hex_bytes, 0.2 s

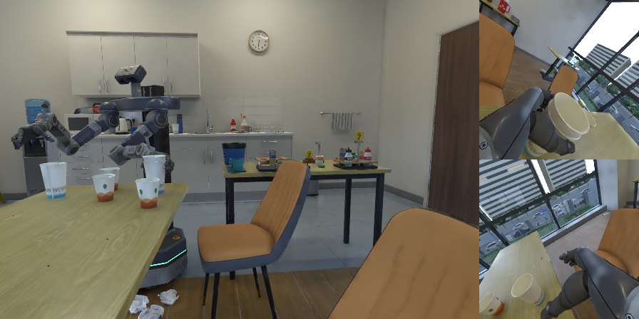R -870 59 1164, 69 52 -51, -60 1 -80, 96, tips 15 -12 123, 21 106 124, 4 106 125, -13 107 122, -28 104 102. L -341 159 1083, -4 25 -97, -100 0 4, 80, tips 15 1 125, 21 -94 126, 4 -93 125, -12 -93 122, -27 -91 109. Base. Camera 1022, 0 13 99, 100 1 0

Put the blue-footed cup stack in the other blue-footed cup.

8008008008008008000008008008008008008008008008008008008008008008008008008008008008005A07FB7D680180081C80080080D8008018268007FA82480C800800800
